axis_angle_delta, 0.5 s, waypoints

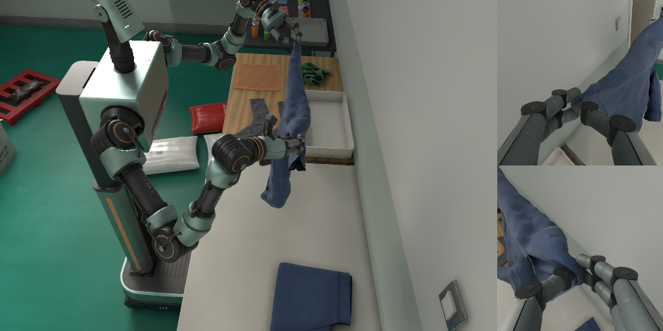R 577 -235 628, 68 62 -38, 73 -61 30, 0, tips 0 -8 146, 12 3 147, -12 4 148. L 576 214 661, 68 -62 -38, -73 -61 -31, 0, tips 0 -2 144, 12 -7 149, -12 -8 142. Base. Camera 489 -968 1336, -4 67 -74, 100 7 1

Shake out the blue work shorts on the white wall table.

right position: -0.4 1.1 0.4; rotation: -0.77 -0.56 0.31 0.4; gripper: 0.0; thumb: 0.0 3.1 -2.0; index: 0.0 -2.4 -1.5; middle: 0.0 -2.8 -1.7
left position: -0.3 1.2 -0.1; rotation: -0.84 -0.27 0.48 0.3; thumb: 0.0 -2.5 -1.8; index: 0.0 3.2 -1.8; middle: 0.0 0.6 -0.3
base: 0.0 0.1 0.1
